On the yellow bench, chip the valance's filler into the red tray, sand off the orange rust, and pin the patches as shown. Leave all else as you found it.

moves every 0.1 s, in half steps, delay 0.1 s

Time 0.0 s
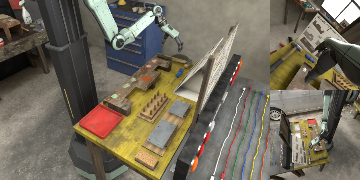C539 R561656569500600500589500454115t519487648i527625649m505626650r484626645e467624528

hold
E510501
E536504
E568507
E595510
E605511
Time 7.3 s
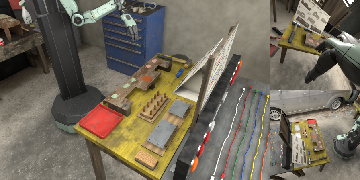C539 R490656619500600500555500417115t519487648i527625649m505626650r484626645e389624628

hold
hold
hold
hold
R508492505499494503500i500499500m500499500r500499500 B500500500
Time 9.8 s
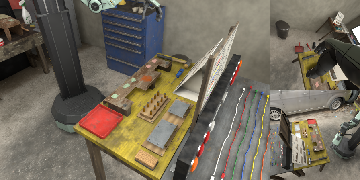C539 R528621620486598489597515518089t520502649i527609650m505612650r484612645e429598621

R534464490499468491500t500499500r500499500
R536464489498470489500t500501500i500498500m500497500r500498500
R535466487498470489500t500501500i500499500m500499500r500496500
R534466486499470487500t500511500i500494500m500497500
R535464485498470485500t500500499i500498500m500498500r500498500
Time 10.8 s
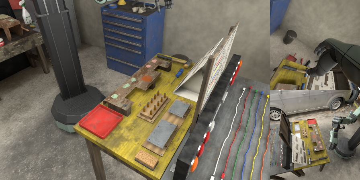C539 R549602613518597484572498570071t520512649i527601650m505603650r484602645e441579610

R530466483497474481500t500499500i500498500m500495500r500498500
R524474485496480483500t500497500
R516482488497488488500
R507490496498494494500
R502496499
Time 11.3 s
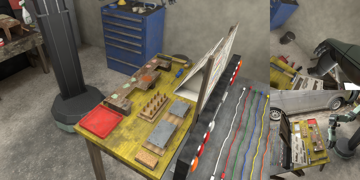C539 R556595609535593486556492582066t520513649i527598650m505599650r484600645e444573605

hold
hold
R500502500
R500508500e500510500
R498514501e500516500
R498520501e500522500
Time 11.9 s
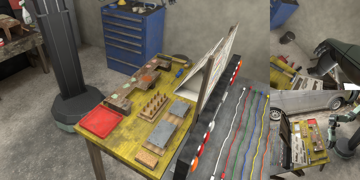C539 R556596609535592486556492582066t520513649i527598650m505598650r484600645e444573605

R500526500e500528500
R500536500e500536500
R500540500e499540498
R500546500e497544499
R500552500e497548499
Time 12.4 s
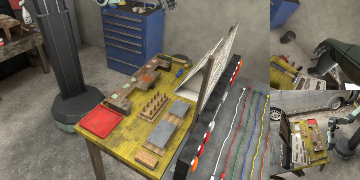C539 R556606609535592486556492582066t520513649i527598650m505598650r484600645e444582605

R500548500e497546499
R500542500e499544498
R500542500e499544498
R499542498e499544498
R500544500e499544498
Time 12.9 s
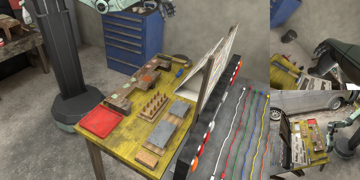C539 R557619609535592486556492582066t520513649i527598650m505598650r484600645e444595605

R500544500e497544499
R500540500e499542498
R500540500e499542498
R498542501e499544498
R498542501e499544498
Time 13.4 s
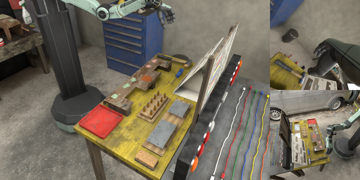C539 R557631609535592486556492582066t520513649i527598650m505598650r484600645e444607605

R500542500e499544498
R500544500e499544498
R500544500e499544498
R500544500e499544498
R500540500e499542498
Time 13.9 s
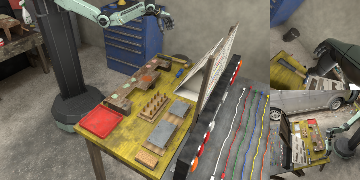C539 R557643609535592486556492582066t520513649i527598650m505598650r484600645e444619605

R499540498e499542498
R499540498e499542498
R500542500e499544498
R500542500e500544500
R500544500e500544500
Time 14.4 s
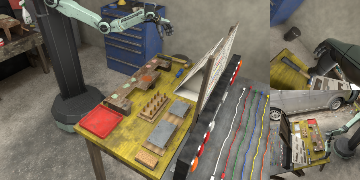C539 R557655609535592486556492582066t520513649i527598650m505598650r484600645e444631605

R500544500e500544500
R500542500e500544500
R500542500e500544500
R500542500e499544498
R498546501e497546499
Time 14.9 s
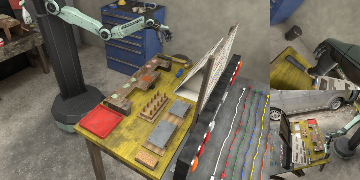C539 R557668609535592485556492582066t520513649i527598650m505598650r484600645e444643605

R498542501e497544499
R500538500e500540500
R500532500e502538499
R500526500e502534499
R500518500e498524501
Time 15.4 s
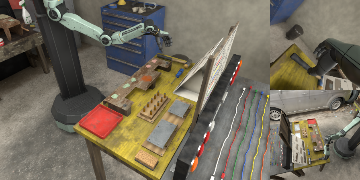C539 R556678609535592486556492582066t520513649i527598650m505598650r484600645e444655605

R500512500e499512498
hold
hold
hold
R499516498500498500500
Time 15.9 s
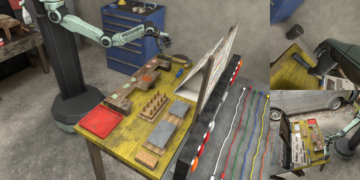C539 R557680609535592486556492582066t520513649i527598650m505598650r484600645e444658605

R501534497t500501500i500498500m500499500r500498500
R501550497i500499500
R502556499501500497500t500507500i500496500m500498500r500495500
R500554500t500502500i500498500m500497500r500498500
R499544498t500504500i500495500m500495500r500495500
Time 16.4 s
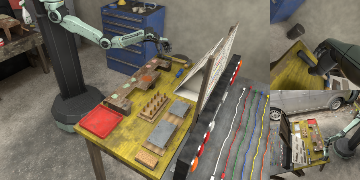C539 R557692608536592486555491583060t520517649i527596650m505597650r484596645e443662605

R499534498t500504500i500496500m500495500r500496500
R500528500t500503500i500498500m500499500
R500514500t500512498i500494499m500497499
Rt500501500i500499500m500499500
Rt501505500i500497500m500498500
